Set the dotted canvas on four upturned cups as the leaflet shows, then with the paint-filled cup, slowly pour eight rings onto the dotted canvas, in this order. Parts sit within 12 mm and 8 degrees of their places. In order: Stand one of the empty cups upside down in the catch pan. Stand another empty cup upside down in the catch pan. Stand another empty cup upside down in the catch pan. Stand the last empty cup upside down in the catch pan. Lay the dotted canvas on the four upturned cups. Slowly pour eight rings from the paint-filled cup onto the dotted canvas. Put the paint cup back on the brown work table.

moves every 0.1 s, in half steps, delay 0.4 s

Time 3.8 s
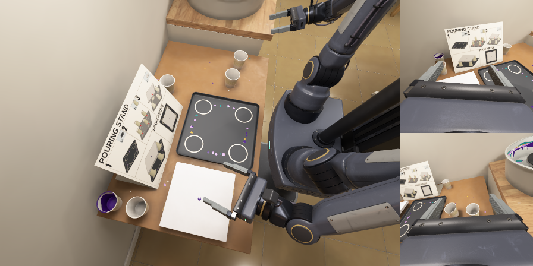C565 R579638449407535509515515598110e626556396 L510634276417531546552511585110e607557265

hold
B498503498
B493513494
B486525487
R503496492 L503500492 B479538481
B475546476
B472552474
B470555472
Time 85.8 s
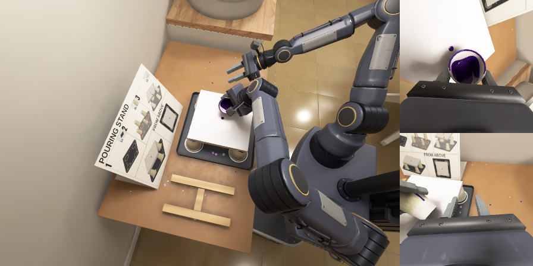C565 R532662395418558496495501600042e647588398 L529667361468587537449451571062e538592265

L501500498513502492500
L500498500513502492500
L501498498514500490500
L501500498514500490500
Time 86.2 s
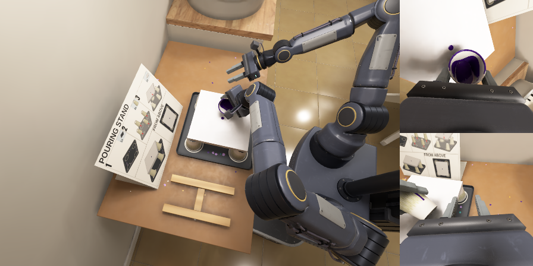C565 R532662395418558496495501600042e647588398 L529667361472586542446450568062e536593262

L501500498513500492500
L501500498511500493500
L501498496508500494500
hold
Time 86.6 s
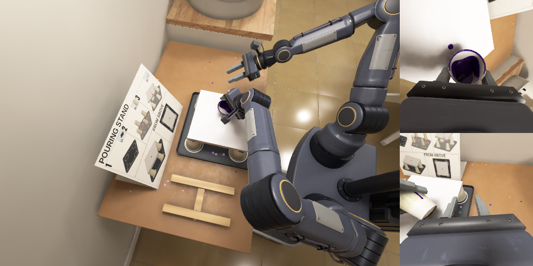C565 R532662395418558496495501600042e647588398 L529667361478583551444447563062e534595257

L501498498503500499500
hold
hold
hold
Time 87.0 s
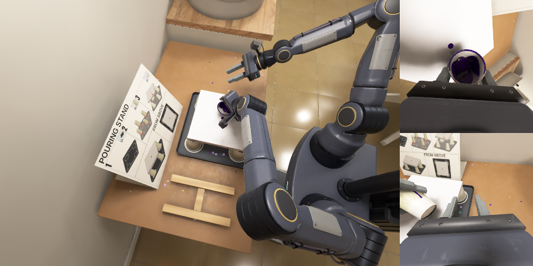C565 R532662395418558496495501600042e647588398 L529667361482580557441445559062e532596253

hold
L501500496
hold
L499500496
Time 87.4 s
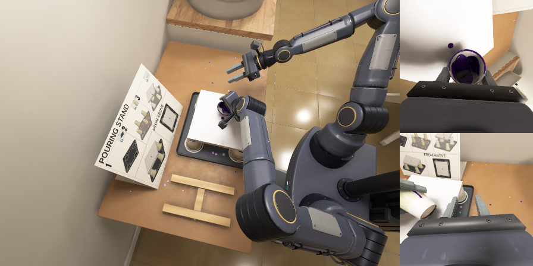C565 R532662395418558496495501600042e647588398 L529667361483580558440445558062e532596253

hold
hold
hold
hold
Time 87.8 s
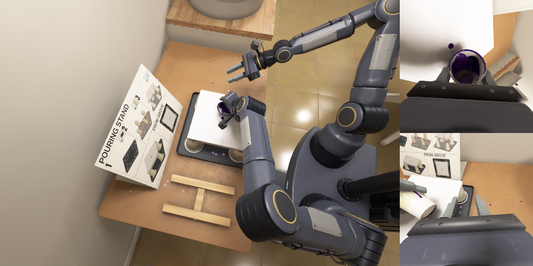C565 R532662395418558496495501600042e647588398 L529668361482580558440445558062e532596253

hold
L501494496508500494500
L501490496514500490500
L499492496513500492500
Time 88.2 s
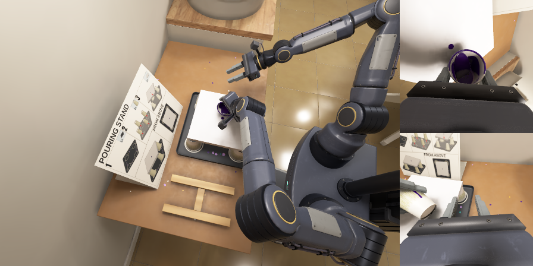C565 R532662395418558496495501600042e647588398 L528668361482580558440445558062e531596253

L501496498505500498500
L503502499494500504500
L503504499486500510500
L503502499488500509500
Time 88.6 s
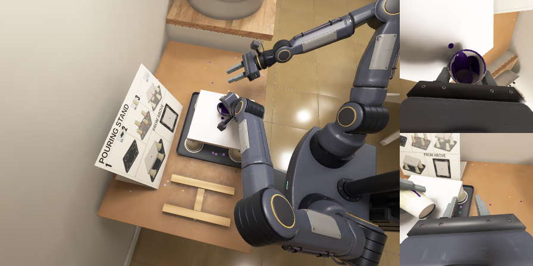C565 R532662395418558496495501600042e647588398 L529667361485577562438444555062e530597250

L501500498
hold
hold
hold
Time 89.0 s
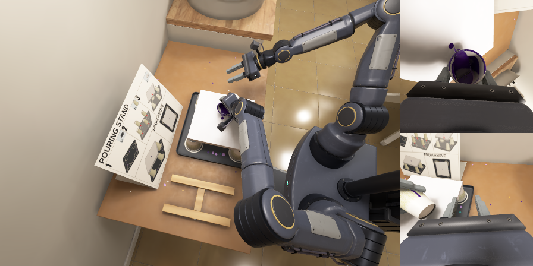C565 R532662395418558496496501600042e647588398 L529667361484578560440444557062e531597252

hold
hold
hold
hold
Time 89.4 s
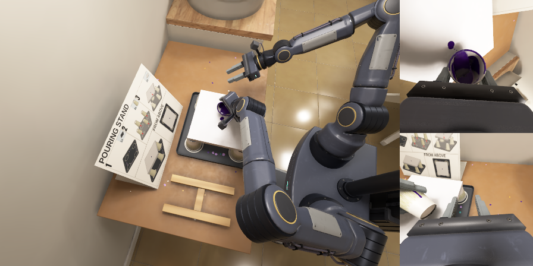C565 R532662395418558496495501600042e647588398 L528668361482579558440444558062e532596253

L501498496503500499500
hold
L501496498
Le494510500
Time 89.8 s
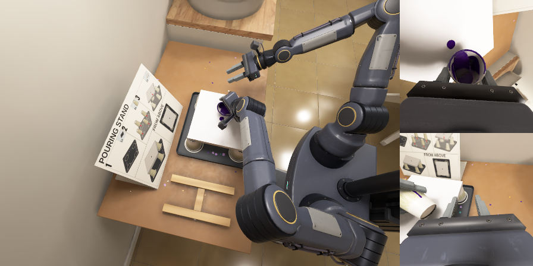C565 R532662395418558496495501600042e647588398 L529668361482579558440444558062e532596253

hold
hold
hold
hold
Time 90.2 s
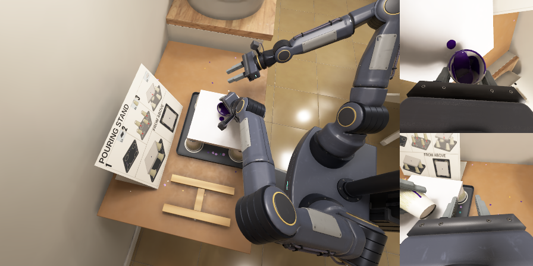C565 R532662395418558496495501600042e647588398 L528668361483579559440444557062e531596252

hold
L501498496501500498500
L501498496503500499500
L501498498503500499500
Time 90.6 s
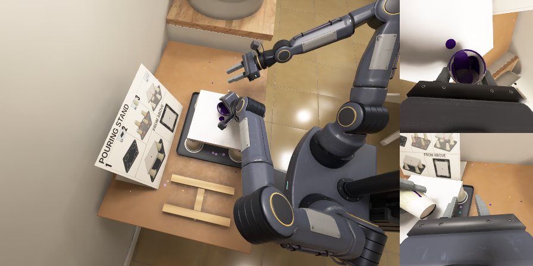C565 R532662395418558496495501600042e647588398 L528667361483579559440444557062e531597252

L501498498503500499500
hold
L501498496
hold
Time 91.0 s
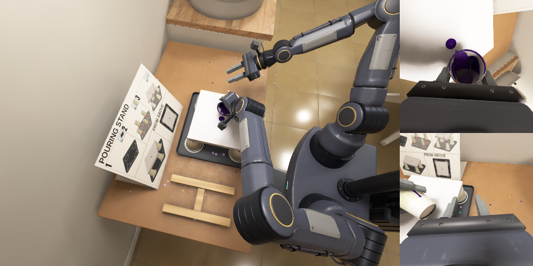C565 R532662395418558496495501600042e647588398 L529667361484579559440444557062e531598252

hold
hold
hold
hold
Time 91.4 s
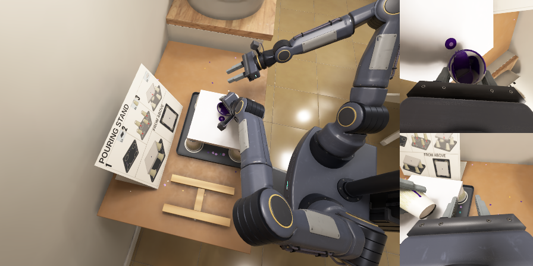C565 R532662395418558496495501600042e647588398 L529667361484578560439444557062e530598251

hold
L501498498503500499500
hold
L501498496503500499500
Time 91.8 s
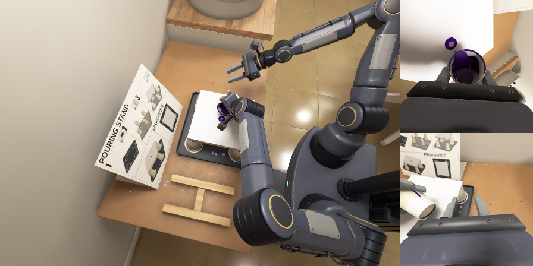C565 R532662395418558496495501600042e647588398 L528667361484578560439444557062e530598251

hold
hold
hold
hold
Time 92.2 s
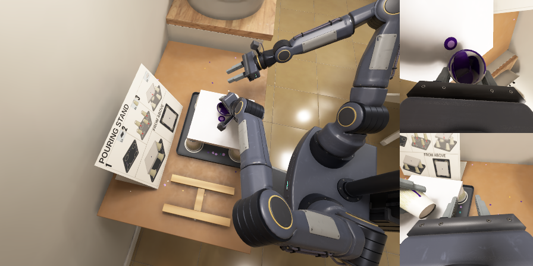C565 R532662395418558496495501600042e647588398 L528667361484578561439444556062e530598251

hold
L501496498
L501496498503500499500
hold
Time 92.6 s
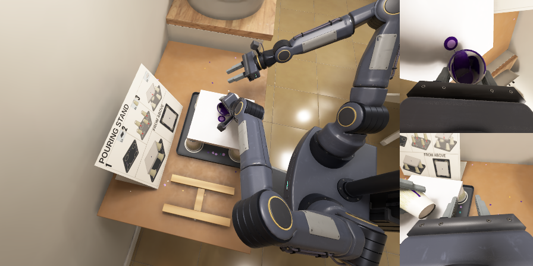C565 R532662395418558496495501600042e647588398 L528667361485577561439444556062e530598250

hold
L501498496501500498500
hold
hold
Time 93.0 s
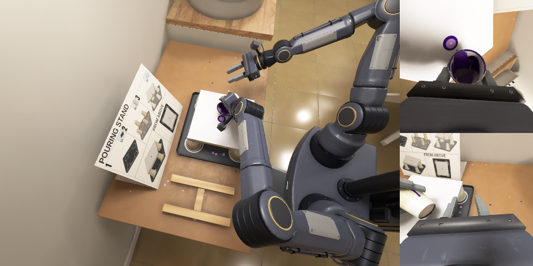C565 R532662395418558496495501600042e647588398 L528667361485577562439444555062e530598250

L501498498
hold
hold
hold
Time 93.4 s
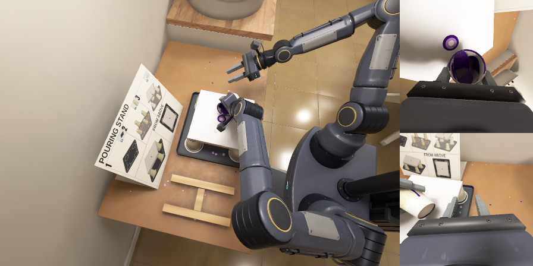C565 R532662395418558496495501600042e647588398 L528667361486577562438444555062e530598250

hold
L501498498502500501500
hold
L501498496503500499500
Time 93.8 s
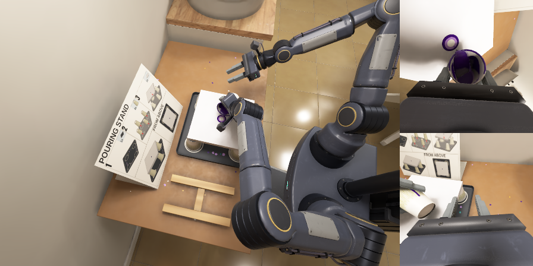C565 R532662395418558496495501600042e647588398 L528667361486577562438444555062e530599250

hold
hold
hold
hold
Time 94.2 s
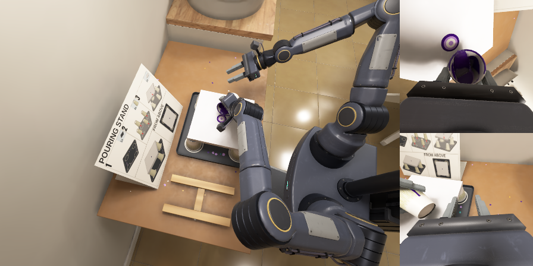C565 R532662395418558496495501600042e647588398 L528667361486577563438444555062e530598250

hold
hold
hold
L501498498503500499500
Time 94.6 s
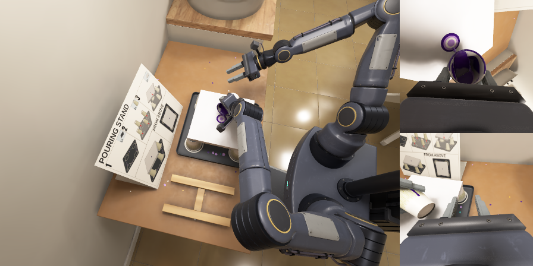C565 R532662395418558496495501600042e647588398 L528667361486576563438444554062e529599249

hold
hold
hold
hold
